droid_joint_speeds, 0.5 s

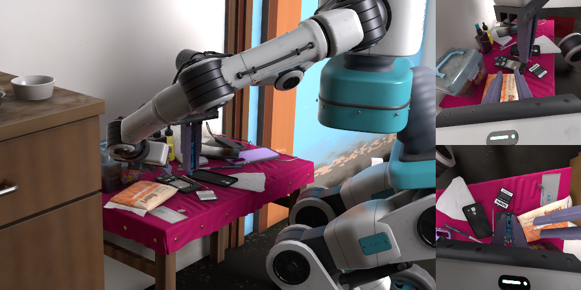R joints 45 0 -56 77 37 -104 96, 451 12 75, 0 0 -100, 64 77 0, 13. L joints 67 37 -103 66 -27 47 -104, 509 76 80, -1 -82 -57, -100 1 0, 30. Torso joints 88. Base. Camera -95 1618 706, 27 -91 -32, -96 -29 2

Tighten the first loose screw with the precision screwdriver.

[-0.04, -0.04, 0.10, 0.04, -0.08, -0.08, 0.40, 1.00, 0.00, 0.00, 0.00, 0.00, 0.00, 0.00, 0.00, 0.77, 0.001, 0.000, 0.000, 0.000]
